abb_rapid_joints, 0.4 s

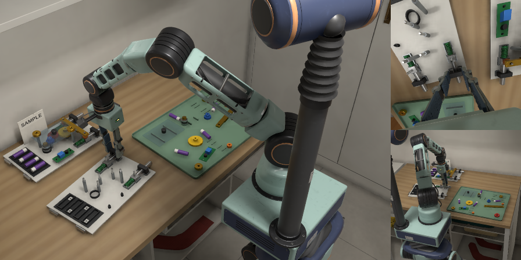R joints -32 49 -25 86 19 49 -94, 578 130 54, 1 -7 -100, 99 11 1, 35. Torso joints 367. Base. Camera -357 794 1068, 50 -58 -64, -75 -66 0
MoveAbsJ [-31.7,49.0,-24.6,86.3,18.9,49.3,-93.8], vmax, fine, tool0;
g_MoveTo 34.9;
Set_torso [366.6];
Set_base [0.0,0.0,0.0];

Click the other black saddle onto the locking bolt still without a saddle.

MoveAbsJ [-31.4,49.9,-24.1,86.4,19.1,48.2,-93.8], vmax, fine, tool0;
g_MoveTo 26.1;
Set_base [0.1,0.0,0.0];
